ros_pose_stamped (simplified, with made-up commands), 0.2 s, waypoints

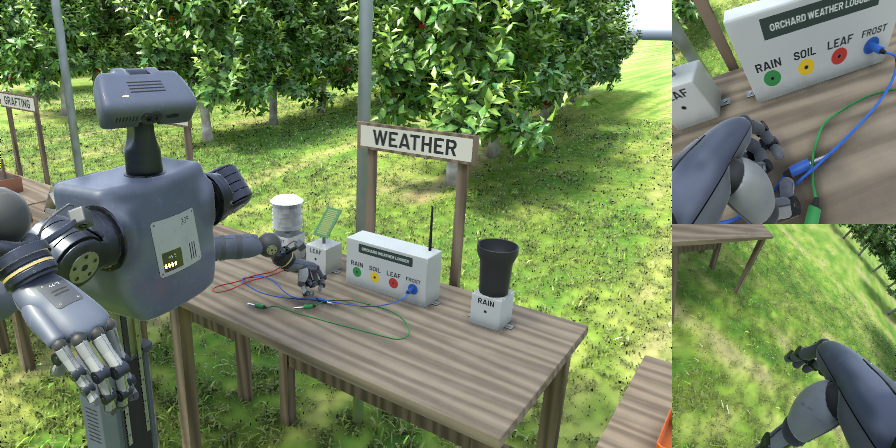R 375 -437 399, 0 0 -100, 100 0 0, 96, tips 15 -12 123, 21 106 124, 4 106 125, -13 107 122, -28 104 102. L 120 580 26, 40 -6 -91, -16 -99 0, 12, tips 17 -28 107, 18 -66 108, 6 -44 74, -10 -40 66, -22 -39 60. Base. Camera 914 -845 807, -43 84 -32, 89 46 0
right_pose: {position: {x: 0.3746, y: -0.4365, z: 0.3993}, orientation: {x: -0.707, y: -0.707, z: 0.000, w: 0.000}}
right_gripper: {position: 0.0960}
right_thumb: {thumb_x: 0.0149, thumb_y: -0.0121, thumb_z: 0.1231}
right_index: {index_x: 0.0211, index_y: 0.1057, index_z: 0.1242}
right_middle: {middle_x: 0.0039, middle_y: 0.1063, middle_z: 0.1253}
right_ring: {ring_x: -0.0126, ring_y: 0.1067, ring_z: 0.1216}
right_little: {little_x: -0.0282, little_y: 0.1044, little_z: 0.1022}
left_pose: {position: {x: 0.1200, y: 0.5795, z: 0.0263}, orientation: {x: 0.975, y: -0.080, z: 0.207, w: 0.016}}
left_gripper: {position: 0.0123}
left_thumb: {thumb_x: 0.0168, thumb_y: -0.0277, thumb_z: 0.1067}
left_index: {index_x: 0.0176, index_y: -0.0664, index_z: 0.1079}
left_middle: {middle_x: 0.0065, middle_y: -0.0436, middle_z: 0.0741}
left_ring: {ring_x: -0.0102, ring_y: -0.0401, ring_z: 0.0660}
left_little: {little_x: -0.0218, little_y: -0.0387, little_z: 0.0600}
base: {forward: 0.0000, left: 0.0000, turn_left: 0.000}

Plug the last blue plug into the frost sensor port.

right_pose: {position: {x: 0.3747, y: -0.4365, z: 0.3992}, orientation: {x: -0.707, y: -0.707, z: 0.000, w: 0.000}}
right_thumb: {thumb_x: 0.0149, thumb_y: -0.0120, thumb_z: 0.1231}
left_pose: {position: {x: 0.1338, y: 0.5901, z: 0.0173}, orientation: {x: 0.976, y: -0.063, z: 0.207, w: 0.012}}
left_gripper: {position: 0.0121}
left_thumb: {thumb_x: 0.0169, thumb_y: -0.0277, thumb_z: 0.1067}
left_index: {index_x: 0.0172, index_y: -0.0663, index_z: 0.1071}
left_middle: {middle_x: 0.0065, middle_y: -0.0436, middle_z: 0.0742}
left_ring: {ring_x: -0.0103, ring_y: -0.0401, ring_z: 0.0660}
left_little: {little_x: -0.0215, little_y: -0.0387, little_z: 0.0600}
